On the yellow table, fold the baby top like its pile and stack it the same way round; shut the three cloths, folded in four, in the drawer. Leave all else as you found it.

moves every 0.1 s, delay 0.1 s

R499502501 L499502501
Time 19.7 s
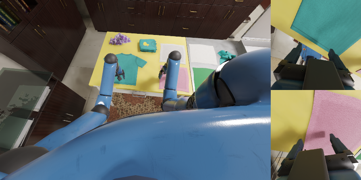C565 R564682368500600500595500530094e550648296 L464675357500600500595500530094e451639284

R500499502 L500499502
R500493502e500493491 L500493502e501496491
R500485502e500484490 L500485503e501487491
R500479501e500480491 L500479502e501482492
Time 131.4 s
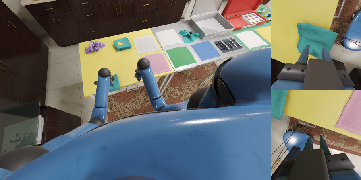C565 R509677359495598517569492572026e540650285 L447690357492596527528528408044e445647266

L504500488512500504503
L504501488513500504500
L503501488513500504504
L503501488513500504500
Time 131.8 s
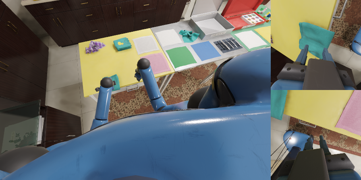C565 R509677359495598517569492572026e540650285 L449688351486588545525547415051e445651251

L504501489512500504500
L503502490512500504500
L503504491513500504500
L503506491513501504500
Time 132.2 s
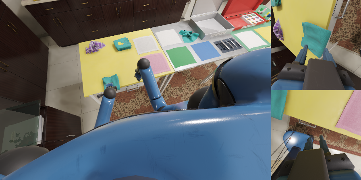C565 R509677359495598517569492572026e540650285 L450688346481577561522564426055e442651236

L503508490513501504500
L502511490512500504500
L502512491512500503500
L503513492513500503500
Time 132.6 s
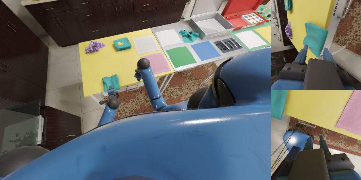C565 R509677359495598517569492572026e540650285 L452690341477562575518578440055e438650225

L502515494513500504500
L501515497513500504500
L500515499512500504500
L499516503512500504500
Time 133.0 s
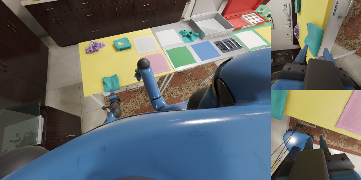C565 R509677359495598517569492572026e540650285 L453696338474545585513589457055e435649221

L498516507512500503500
L498514508509500503500
L498511507506500502500
L498507505504500501500
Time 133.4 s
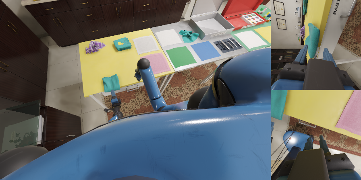C565 R509677359495598517569492572026e540650285 L452702339473529592508596472055e436650225

hold
hold
hold
L500502501
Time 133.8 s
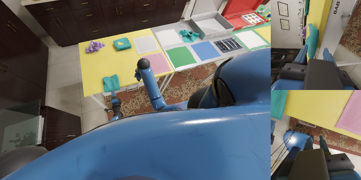C565 R509677359495598517569492572026e540650285 L452703340472526593507597476055e437650227

hold
L499502503
L498502506
L497502510
L496503514
